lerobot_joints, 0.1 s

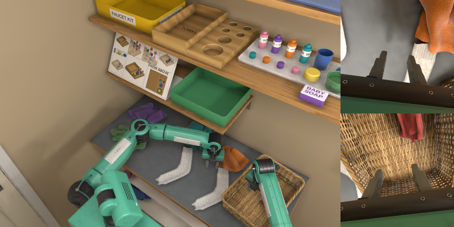R joints 95 54 -80 97 -86 104 -124, 596 -334 131, 0 -1 -100, -21 -98 1, 56. L joints 99 4 -100 69 -78 85 -91, 651 -66 52, 0 -1 -100, 43 -90 0, 40. Torso joints 489. Base. Camera -156 -465 1362, 54 45 -71, 61 -79 -4
{"right_j1.pos": 95.0, "right_j2.pos": 54.4, "right_j3.pos": -80.0, "right_j4.pos": 97.4, "right_j5.pos": -85.8, "right_j6.pos": 103.8, "right_j7.pos": -124.2, "right_grip.pos": 51, "left_j1.pos": 99.4, "left_j2.pos": 4.0, "left_j3.pos": -99.8, "left_j4.pos": 68.9, "left_j5.pos": -77.7, "left_j6.pos": 84.6, "left_j7.pos": -91.2, "left_grip.pos": 36, "t1.pos": 489.4, "forward.pos": 0.0, "left.pos": 0.0, "turn_left.pos": 0.0}

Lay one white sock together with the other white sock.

{"right_j1.pos": 94.6, "right_j2.pos": 53.8, "right_j3.pos": -79.2, "right_j4.pos": 104.1, "right_j5.pos": -83.9, "right_j6.pos": 103.8, "right_j7.pos": -114.6, "right_grip.pos": 48, "left_j1.pos": 99.0, "left_j2.pos": 1.7, "left_j3.pos": -99.6, "left_j4.pos": 66.4, "left_j5.pos": -77.8, "left_j6.pos": 84.7, "left_j7.pos": -91.3, "left_grip.pos": 36, "t1.pos": 489.4, "forward.pos": 0.0, "left.pos": 0.1, "turn_left.pos": 0.0}
